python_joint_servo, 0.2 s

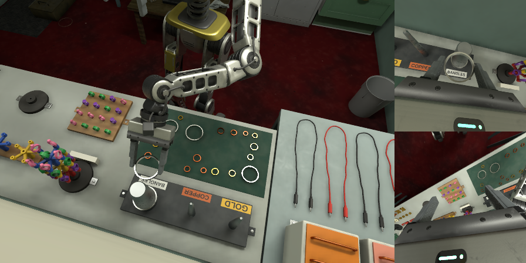R joints 128 4 -96 73 -53 98 -111, 402 35 401, 0 0 -100, 0 100 0, 110. L joints 60 28 -47 74 24 -74 -135, 681 264 173, 68 18 -71, 26 -97 0, 69. Torso joints 466. Base. Camera 799 484 759, -42 -24 -88, -51 86 1
right.servo_j([2.232, 0.075, -1.682, 1.277, -0.923, 1.709, -1.933])
right.gripper.move(0.110)
left.servo_j([1.044, 0.495, -0.814, 1.283, 0.425, -1.285, -2.354])
left.gripper.move(0.069)
torso.move(0.466)
base.move(0.000, 0.000, 0.000)

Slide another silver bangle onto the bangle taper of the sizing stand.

left.servo_j([1.143, 0.389, -0.827, 0.995, 0.433, -1.154, -2.443])
left.gripper.move(0.059)
